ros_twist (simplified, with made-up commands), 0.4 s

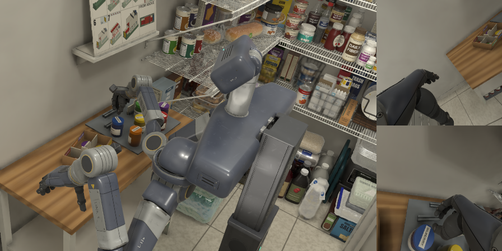R 619 -264 111, 9 5 -99, 86 -51 5, 17, tips 15 31 124, 24 62 125, 7 63 125, -10 40 66, -22 39 60. L 331 343 241, 0 0 -100, -100 0 0, 96, tips 15 12 123, 21 -106 124, 4 -106 125, -13 -107 122, -28 -104 102. Base. Camera -225 932 1070, 32 -77 -56, -85 -49 18

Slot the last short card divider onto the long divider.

right_twist: {linear: {x: 0.038, y: -0.232, z: 0.000}, angular: {x: 0.07, y: -0.07, z: 0.69}}
right_gripper: {position: 0.017}
right_thumb: {thumb_x: 0.000, thumb_y: 0.000, thumb_z: 0.000}
right_index: {index_x: 0.000, index_y: 0.000, index_z: 0.000}
right_middle: {middle_x: 0.000, middle_y: 0.000, middle_z: 0.000}
right_ring: {ring_x: 0.000, ring_y: 0.000, ring_z: 0.000}
right_little: {little_x: 0.000, little_y: 0.000, little_z: 0.000}
left_twist: {linear: {x: 0.000, y: 0.000, z: 0.000}, angular: {x: 0.00, y: 0.00, z: 0.00}}
left_gripper: {position: 0.096}
left_thumb: {thumb_x: 0.000, thumb_y: 0.000, thumb_z: 0.000}
left_index: {index_x: 0.000, index_y: 0.000, index_z: 0.000}
left_middle: {middle_x: 0.000, middle_y: 0.000, middle_z: 0.000}
left_ring: {ring_x: 0.000, ring_y: 0.000, ring_z: 0.000}
left_little: {little_x: 0.000, little_y: 0.000, little_z: 0.000}
cmd_vel: {linear: {x: 0.000, y: 0.000}, angular: {z: 0.000}}
